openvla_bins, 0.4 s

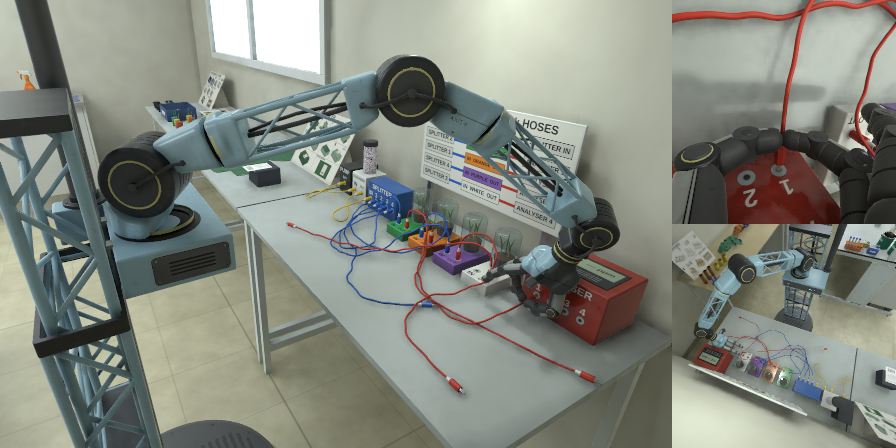R 459 189 1037, -18 68 71, -52 -68 52, 0, tips 0 -14 159, 30 94 176, 0 8 161, -30 95 176. Base. Camera 659, 0 -90 -43

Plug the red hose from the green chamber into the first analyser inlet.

131 124 129 128 128 128 0 128 128 128 128 128 128 128 128 128 128 128 128 128 128 128
